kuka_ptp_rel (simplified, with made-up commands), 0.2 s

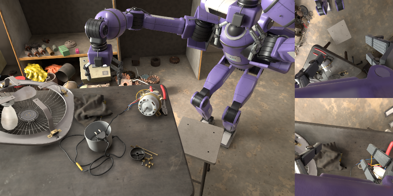R joints 135 82 -71 71 96 -105 -16, 737 -364 804, 0 0 -100, -61 79 0, 128. L joints 168 71 -69 106 -48 115 -97, 479 92 1006, 0 0 -100, 0 100 0, 128. Torso joints 106. Camera 1259 302 1433, -58 -46 -67, -62 78 0

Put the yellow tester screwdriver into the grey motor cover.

R: PTP_REL {A1 -0.09, A2 0.01, A3 0.01, A4 0.08, A5 -0.04, A6 0.04, A7 -0.01}
R: GRIP(87.9)
